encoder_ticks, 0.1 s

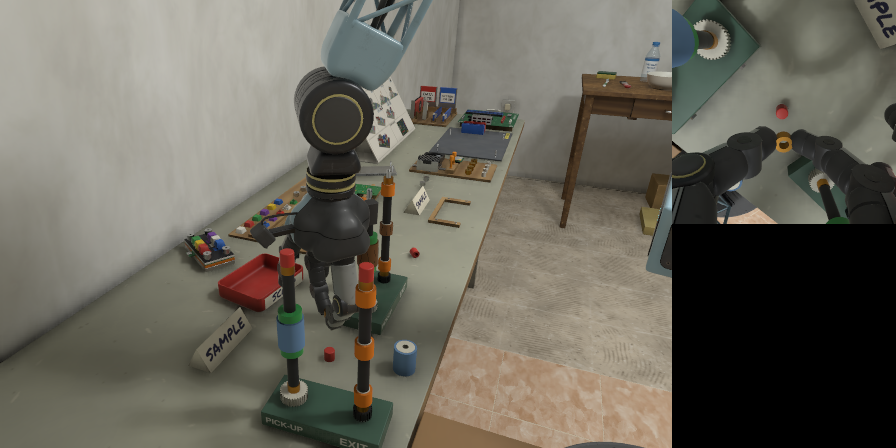R joints -41 37 -2 117 -4 26 74, 519 363 93, 5 -3 -100, 86 -51 5, 10, tips 0 -18 175, 30 95 176, 0 15 178, -30 94 176. Torso joints 527. Camera 180 830 499, 51 -74 -43, -82 -57 0
1580,2466,2028,3374,1999,2341,2890,10,0,-18,175,30,95,176,0,15,178,-30,94,176,527

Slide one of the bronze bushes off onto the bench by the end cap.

1578,2490,2025,3376,2000,2311,2891,0,0,-10,172,30,95,176,0,1,172,-30,94,176,528
